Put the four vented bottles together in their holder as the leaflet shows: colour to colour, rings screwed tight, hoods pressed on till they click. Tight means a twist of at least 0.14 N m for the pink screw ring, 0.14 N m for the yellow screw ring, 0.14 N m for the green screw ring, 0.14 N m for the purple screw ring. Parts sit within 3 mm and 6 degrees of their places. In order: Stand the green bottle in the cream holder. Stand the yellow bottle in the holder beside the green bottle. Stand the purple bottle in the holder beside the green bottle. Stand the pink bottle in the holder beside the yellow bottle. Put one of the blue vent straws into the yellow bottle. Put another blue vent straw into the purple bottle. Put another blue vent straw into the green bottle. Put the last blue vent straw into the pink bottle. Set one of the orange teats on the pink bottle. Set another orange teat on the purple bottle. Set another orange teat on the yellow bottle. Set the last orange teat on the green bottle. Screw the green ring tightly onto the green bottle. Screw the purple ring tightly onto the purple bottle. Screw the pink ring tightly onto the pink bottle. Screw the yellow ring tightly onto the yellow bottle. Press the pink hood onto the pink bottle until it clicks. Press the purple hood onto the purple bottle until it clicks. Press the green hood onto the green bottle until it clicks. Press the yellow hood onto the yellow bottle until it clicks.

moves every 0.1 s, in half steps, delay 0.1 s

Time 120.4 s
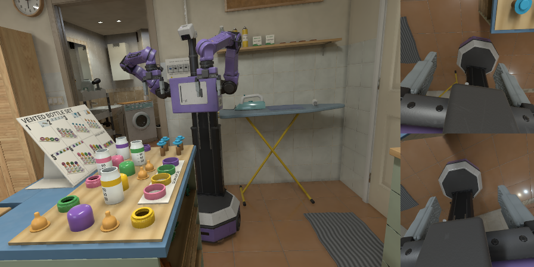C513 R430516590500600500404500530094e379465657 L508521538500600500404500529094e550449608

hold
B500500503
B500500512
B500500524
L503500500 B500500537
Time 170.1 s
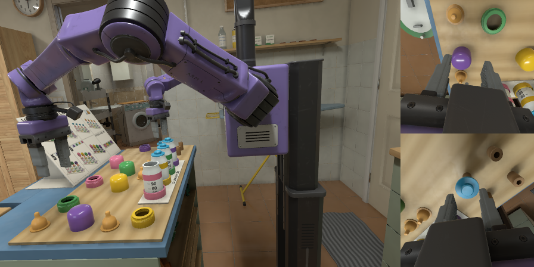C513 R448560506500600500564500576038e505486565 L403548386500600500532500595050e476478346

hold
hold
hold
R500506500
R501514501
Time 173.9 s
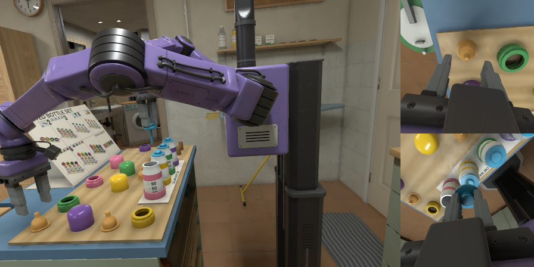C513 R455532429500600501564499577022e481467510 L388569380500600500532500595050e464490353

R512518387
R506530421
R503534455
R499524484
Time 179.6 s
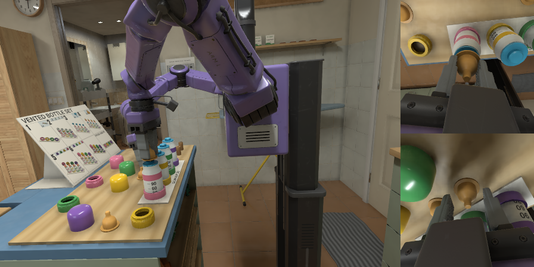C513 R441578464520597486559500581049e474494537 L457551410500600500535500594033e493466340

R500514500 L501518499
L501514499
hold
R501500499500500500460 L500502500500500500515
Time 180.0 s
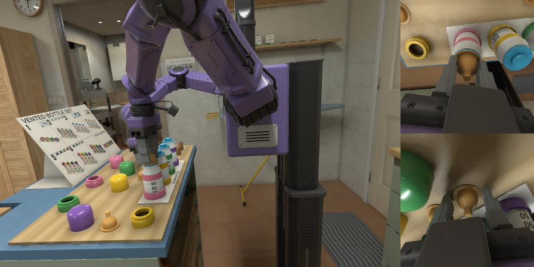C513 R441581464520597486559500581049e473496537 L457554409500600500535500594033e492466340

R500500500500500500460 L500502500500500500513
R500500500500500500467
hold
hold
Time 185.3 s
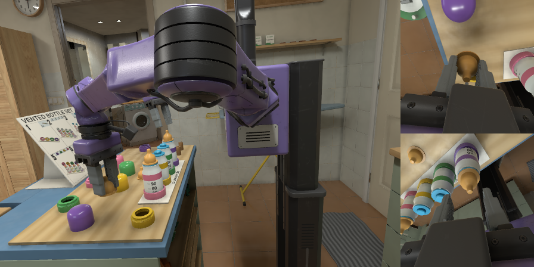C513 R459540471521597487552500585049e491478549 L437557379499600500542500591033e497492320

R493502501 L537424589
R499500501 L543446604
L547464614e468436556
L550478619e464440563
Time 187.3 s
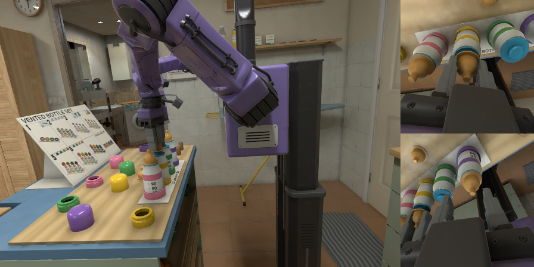C513 R458540471521597488548500587049e490477548 L459553430500600500542500591033e479467355

hold
hold
L500496500
L500486500e501502493
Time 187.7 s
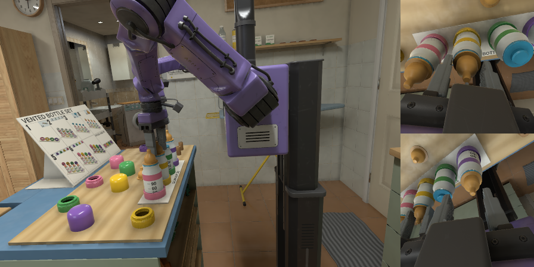C513 R458540471521597488548500587049e490477548 L459555430500600500541500591047e478467355

L500470500
L499442499
L496414499
L490390496500498500500e538474485
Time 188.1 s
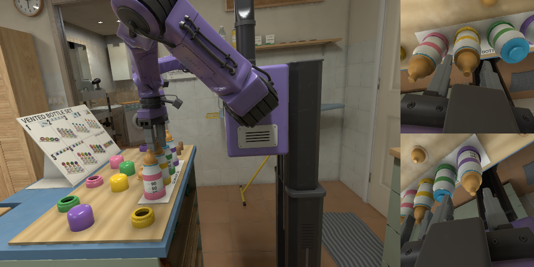C513 R457540471521597488548500587049e490477548 L459550430500600500541500591047e480466354

L482384493500494500500e535476488
L468406484500488500500
R499500499 L452438477499484499500
R492502489 L431484467499476499500
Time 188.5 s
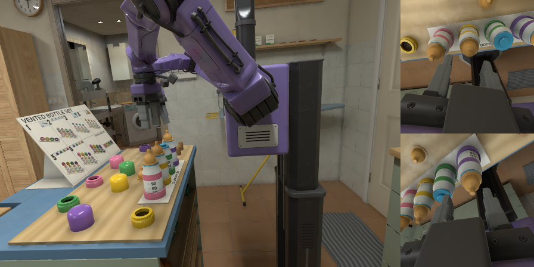C513 R458540471521597488548500587049e490477548 L456531429499600501539500592047e486462351

R482506476 L415516460499472499514
R464512454 L403538455500466500500e472526497
R448518433 L399546451500466500524e467530498
R436528417 L394548450500464500500e465532501
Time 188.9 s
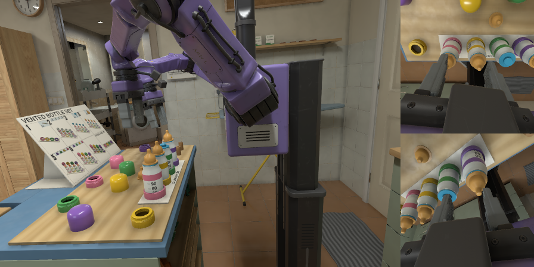C513 R455541467521597488548500587049e487477544 L443531423500600500524500597061e485463351

R433542412 L396548448499466501500e465528507
R441566420 L396548451500464503500e463528511
R452586435 L397548453500464503500e463530514
R469602457 L401546454500466503500e463532517
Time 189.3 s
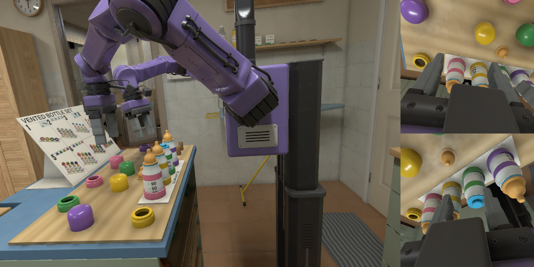C513 R443549451522597489548499588049e474483526 L422540413501600500500500600072e477470353

R479602476 L411542458499470501500e465532518
R490584490 L430532468499476501500
R496558496 L452522480500484503500
R500530500 L476510490500492503500
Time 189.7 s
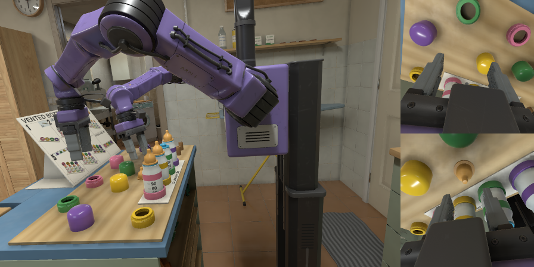C513 R439566447522597489548499588049e470491522 L407547406501600500482500598072e471475356

hold
hold
hold
hold
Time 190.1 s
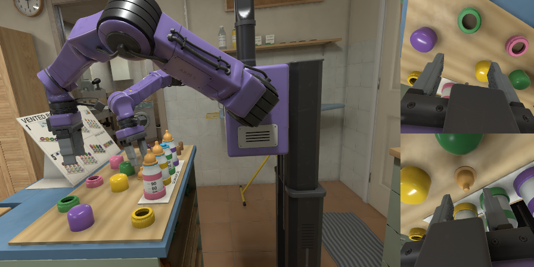C513 R439568447522597488548500587049e469491522 L405548406500600500480500598072e471475356

R497506500
R497514500 L500500500
R499528499
R500542500
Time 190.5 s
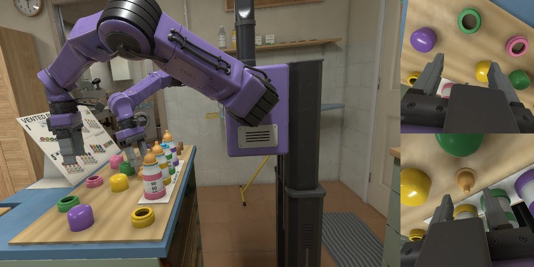C513 R439570447521597488548500587049e469492522 L405548406500600500480500598072e471475356

R500550500
R500552500
R500540500
R500528500
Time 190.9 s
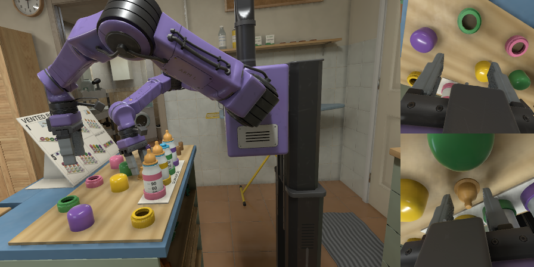C513 R439578447522597488548500587049e468496521 L405548406500600500480500598072e471475356

R500514500
hold
hold
R501500501499500501460
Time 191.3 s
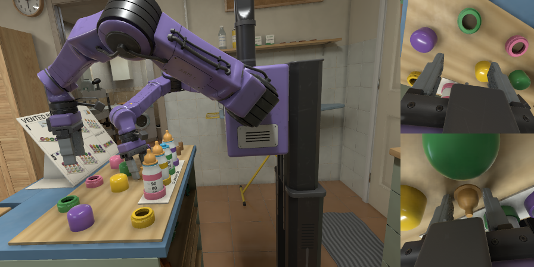C513 R439581447521597488548500587049e467498521 L405548406500600500480500598072e471475356

R501498501499500501460
R500498500500500500467
hold
R500498500 L499502499
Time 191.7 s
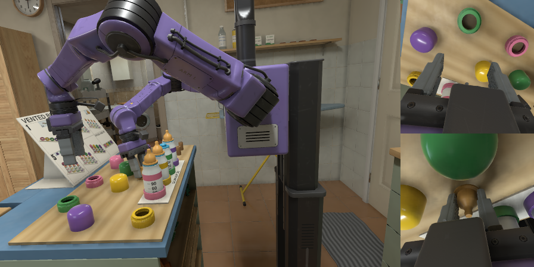C513 R439581447521597488549500587032e467498521 L405548406500600500480500598072e471475356

R500486500 L492510497
R501468501 L480524494
R503434500 L462552490
R507406501 L449578485
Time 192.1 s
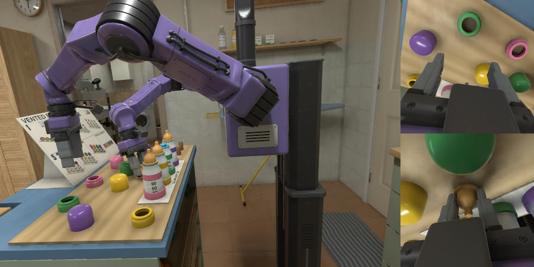C513 R439578447521597488549500587032e468497521 L403550405500600500480500598072e470476357

R513384502500502500500e525434514 L452600485e459560518
R524376504 L463606488
R547384507500504500500 L480590494
R566402510501506499500 L492564497501500501500
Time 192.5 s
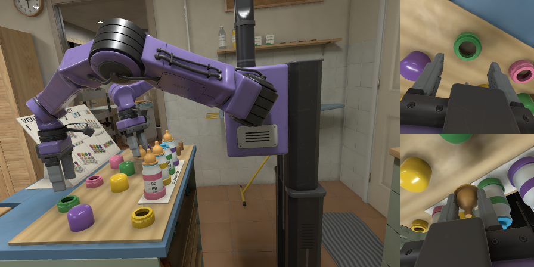C513 R441558447520597488550501587032e471487524 L395567403501600500480500598072e464485360

R588434515501510499500 L499532501
R595464516501512499500
R578494513
R551510509499506499500 L500500500
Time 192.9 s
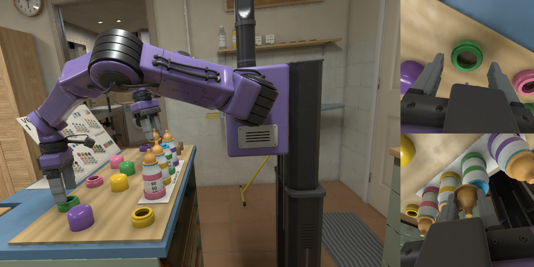C513 R456547450519597487554500584032e478479531 L395573403500600500480500598072e462489361

R523514503
R508510500
hold
hold
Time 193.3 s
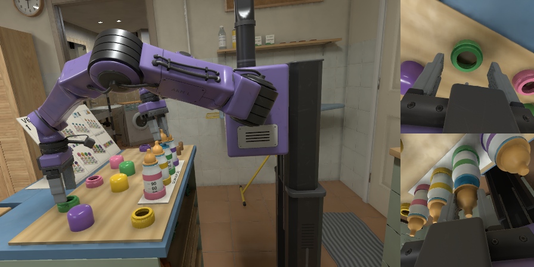C513 R460549450520597486556501583032e479479535 L395573403500600500480500598072e462489361

hold
L501506501
L501516501
R499510501 L500534500
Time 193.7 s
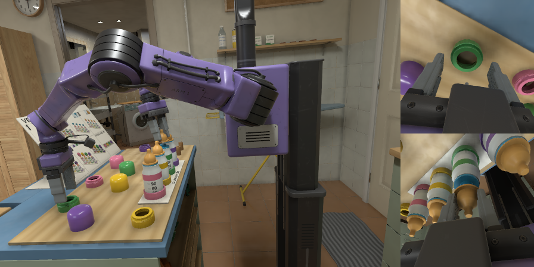C513 R460549450520597486556501583032e479479535 L395573403500600500480500598072e462489361

R500520503503500500500 L501544499
R500528503 L501542499
R500526500 L500530500
R500518500 L500516500
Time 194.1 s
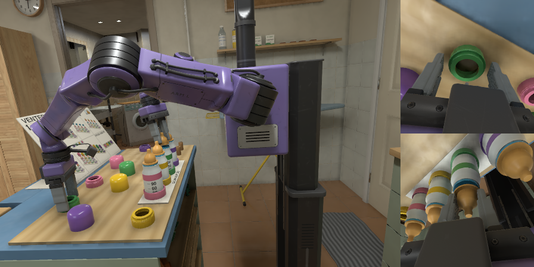C513 R460552450520597487556500583032e478481534 L395581403500600500480500598072e460492362

hold
hold
R500500500500500500515 L500500500500498500460
R500500500500500500514 L500500500500498500460e499504499
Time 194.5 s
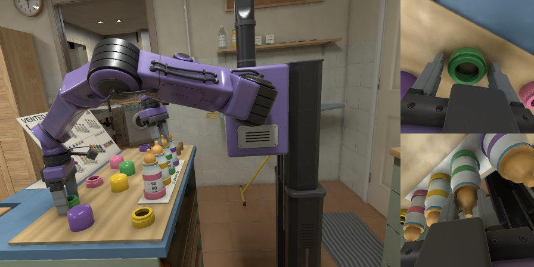C513 R460554450520597487556500583032e478481534 L395582403500600500480500598072e460492362

L500500500500500500460e500506494
L500500500500500500490
R500498500 L500500500500500500490
R500486500 L500500500500500500490
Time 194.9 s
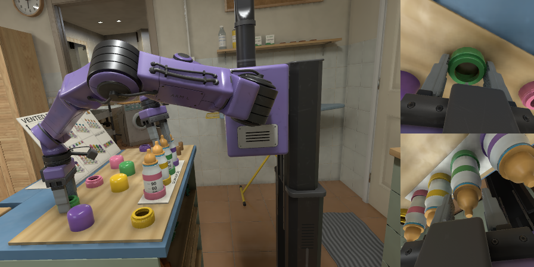C513 R460554450520597487556500583046e478481534 L395582403500600500479500598057e460493361

R500468500 L501498501
R497436503 L503486503
R497410508500502500500 L508472506500498500500
R490400521501504501500 L527452519500494500500
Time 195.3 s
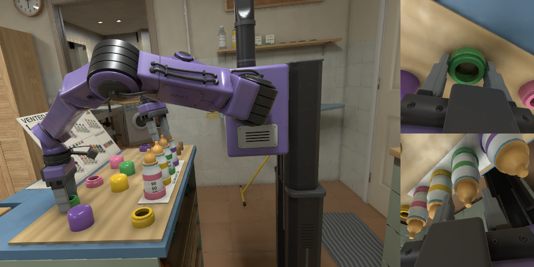C513 R460547451520597487556500583046e479479534 L395581403500600500480500598057e460493361

R484414538501506501500 L551440537500488500500
R473456561503506503500 L573432557499482499500
R463500582503508506500e531498545 L586432567499480499500e532432504
R453538597504510507500 L593434571499478499500e535434507
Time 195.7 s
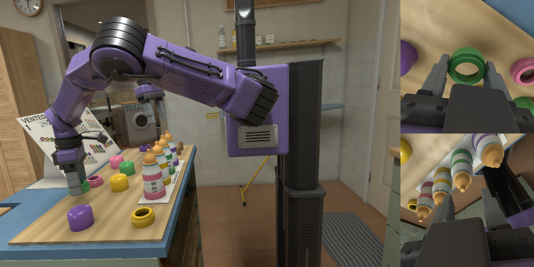C513 R457534458518598487559500581046e485474538 L404571409499600500472500596057e464484361

R448552607506512509508 L596436571500478497500e535436510
R445558610507514507500 L596438571500476497500e538436519
R447556611507514507510 L597438573500478497500e539436526
R445558613507514507500 L597438573500478500500e541438530
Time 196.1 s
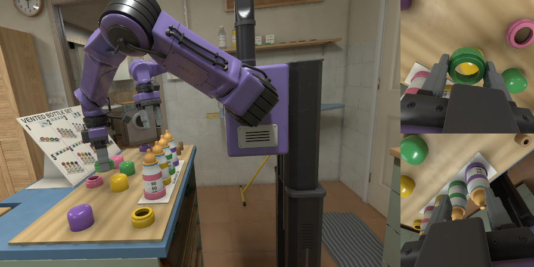C513 R448543476513599489565500576064e490477548 L420559421500600500459500591057e470473362

R445558613508512509508 L597438573501478499500e544440533
R445558613508512509500 L597438573501476499500e545444534
R447558611508512509500 L597438573500476497500e546448539
R444558611507514507500 L597440573499476499500e549450541
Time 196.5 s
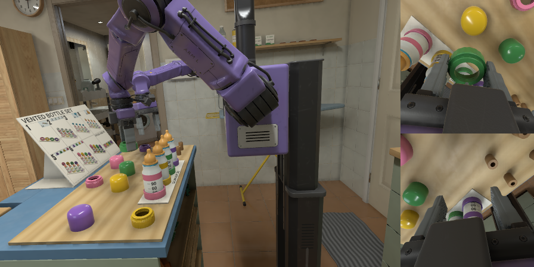C513 R438553496508599492570500571072e494482556 L437549434499600500447500585057e478462368

R445560613508514506500 L597444573500478497500
R444560614508514506500 L591458570501480499500
R445558613510514507500 L582476563501482499500
R448556607508512509500 L558500544501486499500
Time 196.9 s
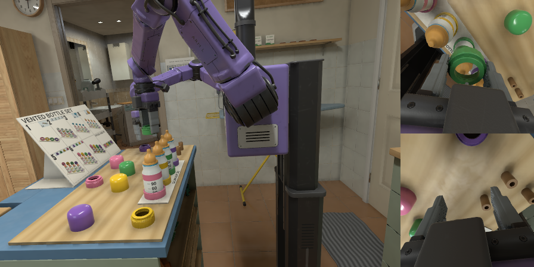C513 R429563516504600495576500565072e496487560 L454540446500600500436500577057e487453375

R451550599507510507500 L535516527
R461540577506508506500 L514518511501496499500
R471528554506506503500
R486514525 L501502499
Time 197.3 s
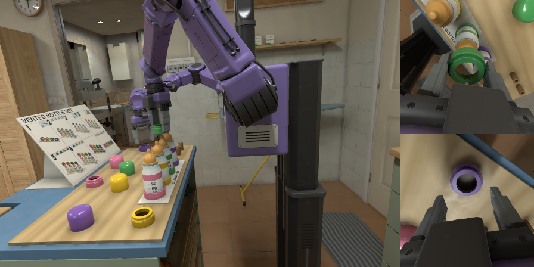C513 R422572532501600499580500560072e496492562 L460542451500600500432500574057e490451380

hold
hold
hold
hold
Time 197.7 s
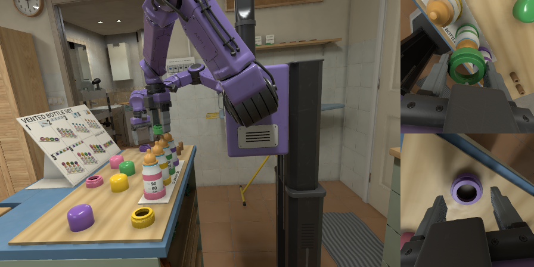C513 R420573535500600500580500560072e495493562 L460542451500600500432500573057e490451380

L500508500500492500500e496502504
R500500500 L500520500499482501500e497502511
R500506500 L500538500499476501500e494502520
R499516499 L500552500500474500500
R499532499500502500500 L500562500500474500500
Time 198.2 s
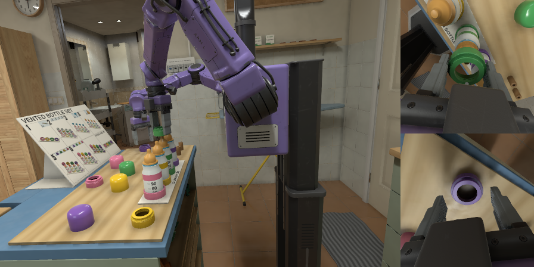C513 R420573535500600500580500560072e495493562 L460545451500600500426500568057e489451382

R499542499 L499562499500474500500
R500542500 L499550499500476500500
R500530500 L500536500500476500500
R501516499
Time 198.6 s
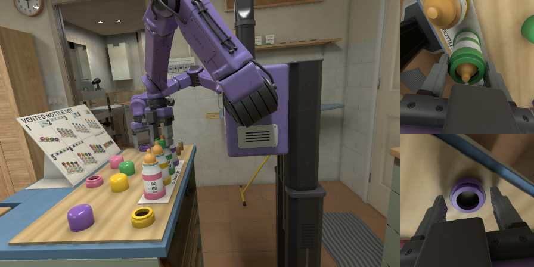C513 R420579534500600500581499559072e494495562 L460555451500600499417500555057e488452388

R501506499499500501460 L501508499501492501500
R500502500499500501460
R499500501500500500460
R499500501500500500490
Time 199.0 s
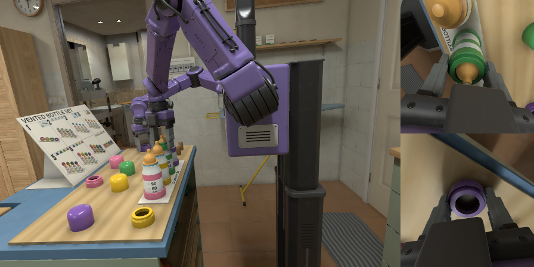C513 R421581534500600500581500559056e494496562 L460557451499600500413499549057e489452389

R497498500500500500490 L500508500499508499500
R499488499500500500490 L500508500499546499500e472516483
R500472497 L500508500499592499500e454530464
R501444493500498500500 L500508500500628500500e438544451
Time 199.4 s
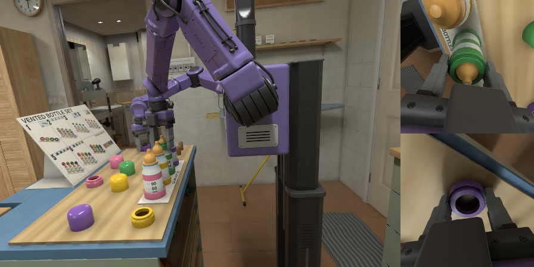C513 R420581534500600500581500559055e494496562 L460557451500600500416500555057e488452389

R504420484500496500500 L499508499501640499500e437550450
R513398470500492500500 L499508499501642499500e438554451
R522394456501490499500 L499508499500642500500e442558456
R527394442501486499500 L499508499500642500500e447562460
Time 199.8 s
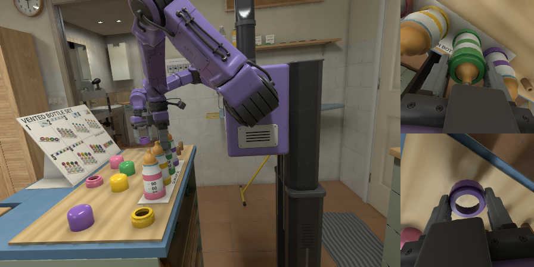C513 R421569532499600500580501561055e497491562 L460557451500600500480500598057e478460380

R530400434500484497500 L500508500500642500500e449564463
R530408431500484497500 L497508500499642499500e452566469
R529420435500486497500 L497508500500642500500e456566473
R523440449499488499500 L497508500500642500500e461566474
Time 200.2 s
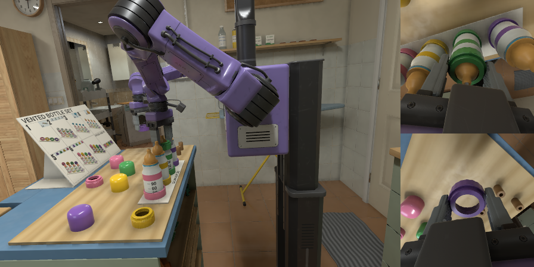C513 R426551521499600500574500567055e500483561 L460557451500600500561500579057e469470374

R516460465499492499500 L500508500500642500500e465566479
R507480484 L499508501500642500500e468566481
L499508501500642500500e470568484
R500498500 L499508501500642500500e475564486
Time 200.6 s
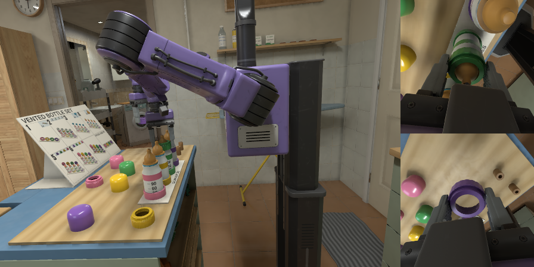C513 R430542514500600500570500571055e500479559 L460557451500600500600500506057e463481370

L500508500500642500500e477564489
L500508500500642500500e479566490
L499508499500642500500e480570491
L499508499500642500500e483568494
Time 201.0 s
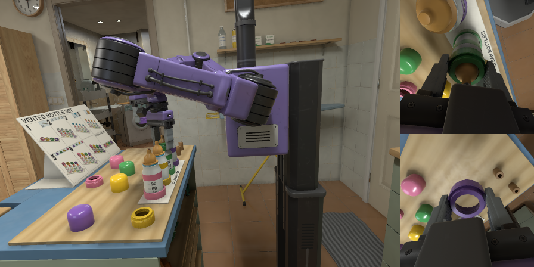C513 R430542514500600500570500571055e500479559 L460557451500600500570500429057e459491368

L499508499500642500500e486566497
L500508500500642500500e489562497
L500508500500642500500e490566501
L500508500501642499500e493564501
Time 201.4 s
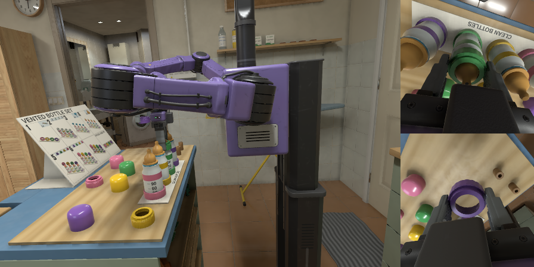C513 R430542514500600500570500571055e500479559 L460557451500600499493499400057e456502367

L499508499501634499500e494568503
L499506499501594499500
L500506500500548500500
hold
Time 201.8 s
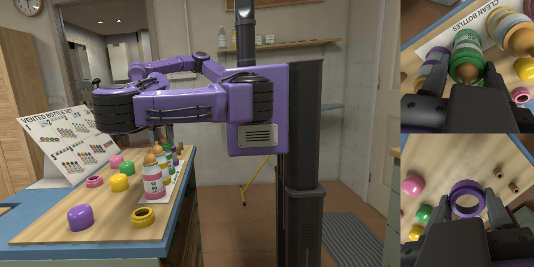C513 R430542514500600500570500571055e500478559 L460557451500600500425500434057e455512367

L500506500500504500500
hold
hold
L499506499501500499515
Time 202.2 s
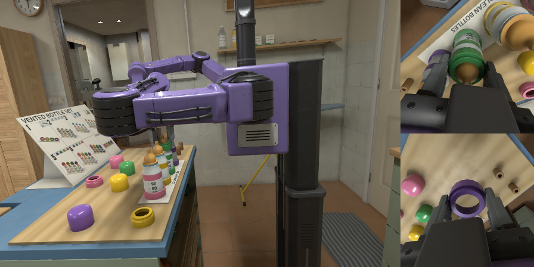C513 R430542514500600500570500571055e500478559 L460557451499600499421499439057e455512368

L499506499501500499509
hold
hold
L500498500500492500500
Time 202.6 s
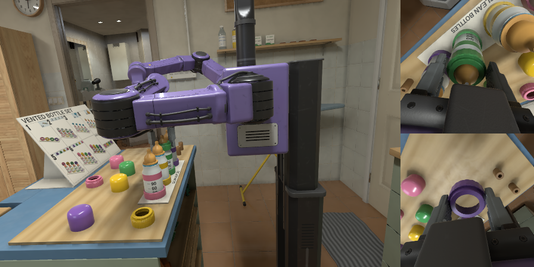C513 R430542514500600500570500571055e500478559 L460558451500600500421500439066e455513367

L500496500500454500500
L500494500499408501500e503454497
L500494500499374501500
L500496500500362500500e509438497
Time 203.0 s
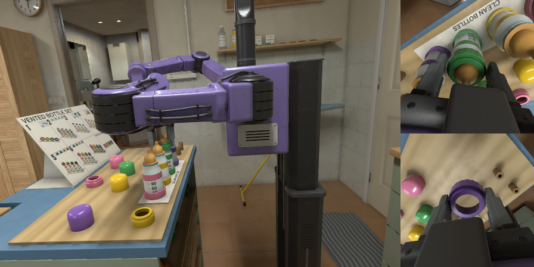C513 R430542514500600500570500571055e500479559 L460558451500600500445500416066e456507367

L500496500500360500500e510440499
L500498500500360500500
L500500500500360500500e513442502
L500500500500360500500
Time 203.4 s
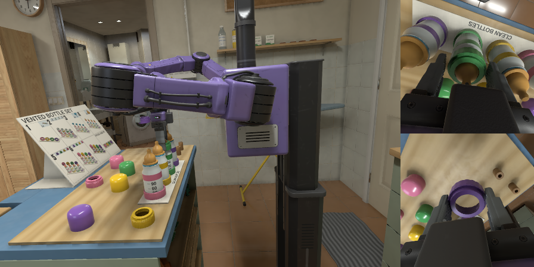C513 R430542514500600500570500571055e500479559 L460557451500600500526500404066e458496367

L501500499500360500500e517444506
L501498499500360500500
L500498500500360500500e521444510
L500498500500360500500
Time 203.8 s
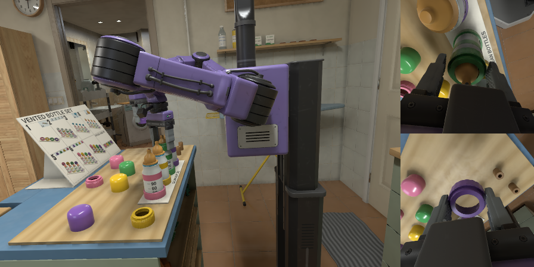C513 R430542514500600500570500571055e500479559 L460557451500600500585500447066e460488368

L500500500500360500500e524444516
L500500500500360500500
L500500500500360500500e531444520
L500500500500360500500
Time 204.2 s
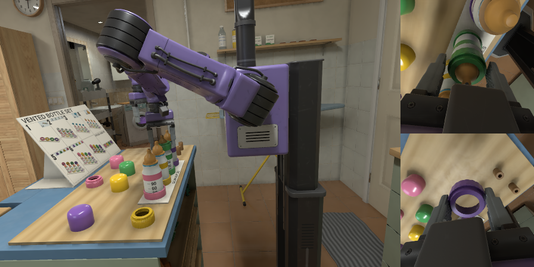C513 R430542514500600500570500571055e500479559 L460557451500600500596500530066e465477371

L500500500500360500500e538444527
L500498500500360500500
L500498500500362500500e544444533
L500498500500362500500
